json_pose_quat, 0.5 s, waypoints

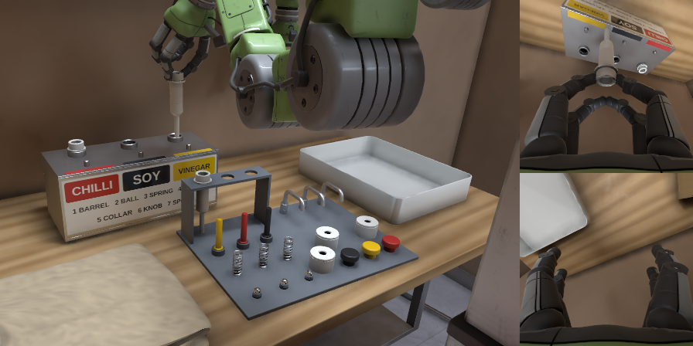R 718 -233 257, 0 0 -100, 39 92 0, 126, tips 18 -74 147, 18 74 147, -18 74 147, -18 -74 147. L 588 148 332, 49 15 -86, -29 96 0, 22, tips 18 18 147, 18 -20 146, -18 -6 142, -18 5 142. Base. Camera -247 537 501, 74 -55 -39, -57 -82 6
{"right": {"position": [0.718, -0.233, 0.257], "rotation": [0.001, -0.197, -0.980, -0.001], "gripper": 0.126, "thumb": [0.018, -0.074, 0.147], "index": [0.018, 0.074, 0.147], "middle": [-0.018, 0.074, 0.147], "ring": [-0.018, -0.074, 0.147]}, "left": {"position": [0.588, 0.148, 0.332], "rotation": [0.264, -0.140, 0.953, 0.039], "gripper": 0.022, "thumb": [0.018, 0.018, 0.147], "index": [0.018, -0.020, 0.146], "middle": [-0.018, -0.006, 0.142], "ring": [-0.018, 0.005, 0.142]}, "base": [0.000, 0.000, 0.000]}

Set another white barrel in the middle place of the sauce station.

{"left": {"position": [0.688, 0.211, 0.311], "rotation": [0.267, -0.155, 0.950, 0.044], "gripper": 0.007, "thumb": [0.018, -0.001, 0.139], "index": [0.018, 0.005, 0.135], "middle": [-0.018, 0.006, 0.136], "ring": [-0.018, -0.006, 0.136]}}
